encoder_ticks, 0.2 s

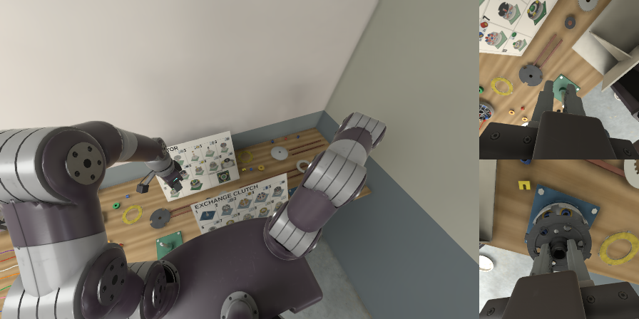R joints 60 33 46 87 1 14 -90, 235 -490 965, 0 0 -100, 50 -87 0, 25. L joints -15 6 28 111 0 36 -46, 367 105 1159, -1 0 -100, -88 -48 1, 19. Torso joints 890. Base. Camera 9 -27 1755, 54 -19 -82, -34 -94 0
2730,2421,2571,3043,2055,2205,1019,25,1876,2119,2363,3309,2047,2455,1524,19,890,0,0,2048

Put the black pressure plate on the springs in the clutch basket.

2726,2435,2574,3033,2035,2195,1048,12,1876,2120,2363,3309,2047,2455,1524,19,890,0,0,2048
